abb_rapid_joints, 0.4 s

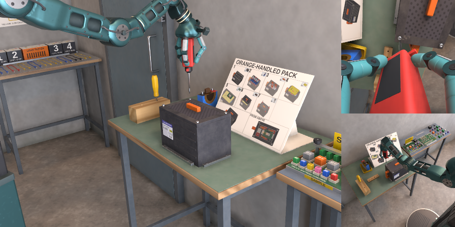R joints 8 61 54 -19 -81 -150, 697 -120 318, 0 3 -100, -76 65 1, 42, tips 0 -26 151, 25 15 151, -28 16 152. Torso joints 822. Base. Camera -454 -916 630, 74 58 -35, 60 -80 -7
MoveAbsJ [8.1,60.9,54.2,-19.4,-80.6,-149.6], vmax, fine, tool0;
g_MoveTo 41.7;
Set_thumb [0.0,-26.3,150.7];
Set_index [25.2,14.6,150.7];
Set_middle [-27.7,16.0,151.6];
Set_torso [822.1];
Set_base [0.0,0.0,0.0];

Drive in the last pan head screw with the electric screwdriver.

MoveAbsJ [6.3,50.3,78.3,-21.8,-94.5,-150.7], vmax, fine, tool0;
g_MoveTo 26.6;
Set_thumb [0.0,0.7,137.7];
Set_index [-11.8,-4.4,126.7];
Set_middle [12.3,-5.0,125.6];
Set_base [0.1,0.0,0.0];
